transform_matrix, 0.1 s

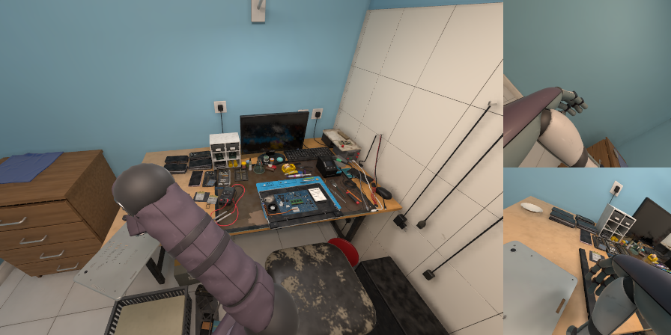R 632 -276 68, 20 -2 -98, 32 -94 9, 73, tips 15 -2 140, 21 98 140, 4 73 140, -13 77 136, -27 80 121. L 580 326 295, 95 -30 5, -30 -95 5, 114, tips 15 24 137, 21 -109 141, 4 -109 140, -13 -110 136, -28 -111 118. Camera 23 -71 804, 46 -64 -61, -82 -58 0
right matrix: 0.926 0.322 0.198 0.632 0.333 -0.943 -0.021 -0.276 0.180 0.086 -0.980 0.068; gripper: 0.073; thumb: 0.015 -0.002 0.140; index: 0.021 0.098 0.140; middle: 0.004 0.073 0.140; ring: -0.013 0.077 0.136; little: -0.027 0.080 0.121
left matrix: -0.029 -0.303 0.952 0.580 0.059 -0.952 -0.301 0.326 0.998 0.047 0.046 0.295; gripper: 0.114; thumb: 0.015 0.024 0.137; index: 0.021 -0.109 0.141; middle: 0.004 -0.109 0.140; ring: -0.013 -0.110 0.136; little: -0.028 -0.111 0.118

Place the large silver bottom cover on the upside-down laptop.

right matrix: 0.975 0.023 0.223 0.623 -0.013 -0.987 0.159 -0.247 0.224 -0.158 -0.962 0.081; gripper: 0.062; thumb: 0.015 0.008 0.140; middle: 0.004 0.070 0.140; ring: -0.013 0.072 0.136; little: -0.027 0.075 0.121
left matrix: -0.028 -0.303 0.953 0.580 0.058 -0.952 -0.301 0.326 0.998 0.047 0.045 0.295
